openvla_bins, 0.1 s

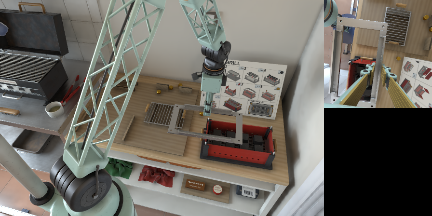R 221 7 1171, 4 69 72, 22 -71 67, 22. Base. Camera 1054, -5 -69 -72

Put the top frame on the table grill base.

144 131 125 128 128 128 0 128 128 128
